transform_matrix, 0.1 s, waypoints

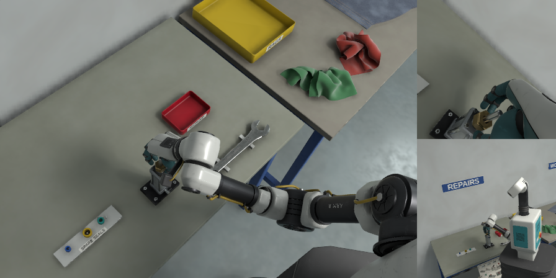R 492 -347 151, 1 1 -100, 87 -49 0, 35, tips 15 22 124, 23 72 125, 6 72 125, -10 40 65, -22 39 59. Base. Camera 408 134 1157, -3 -50 -86, -99 -13 11
matrix: 0.491 0.871 0.008 0.492 0.871 -0.491 0.007 -0.347 0.010 0.004 -1.000 0.151; gripper: 0.035; thumb: 0.015 0.022 0.124; index: 0.023 0.072 0.125; middle: 0.006 0.072 0.125; ring: -0.010 0.040 0.065; little: -0.022 0.039 0.059
base: 0.000 0.000 0.000

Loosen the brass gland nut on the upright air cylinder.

matrix: 0.723 0.691 -0.001 0.493 0.691 -0.723 0.003 -0.346 0.002 -0.002 -1.000 0.150; thumb: 0.015 0.021 0.124; index: 0.023 0.073 0.125; middle: 0.005 0.072 0.125; little: -0.021 0.039 0.059
